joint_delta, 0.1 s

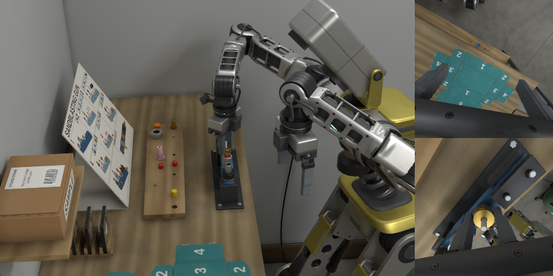R joints 114 66 -108 131 -80 87 115, 327 -240 98, 0 0 -100, -79 -62 0, 32. L joints 147 52 -107 96 128 -115 47, 350 270 355, 0 0 -100, 0 100 0, 110. Torso joints 375. Camera 891 1369 1244, -25 -80 -55, -95 32 -3

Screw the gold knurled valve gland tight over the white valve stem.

R520498477500503491803488 L500500500501500501500500
